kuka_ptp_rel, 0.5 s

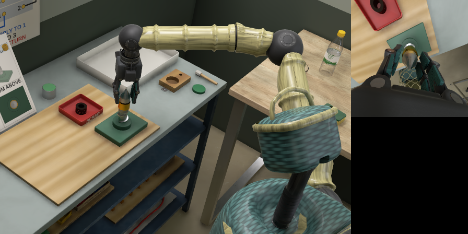R joints 123 28 62 89 -60 -81 -103, 800 -88 166, 0 0 -100, -44 -90 0, 46. Torso joints 512. Camera -334 827 1276, 54 -56 -63, -62 -77 16

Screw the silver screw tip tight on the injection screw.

PTP_REL {A1 -3.53, A2 1.42, A3 5.44, A4 -0.10, A5 -3.67, A6 -3.29, A7 -43.19}
GRIP(5.7)
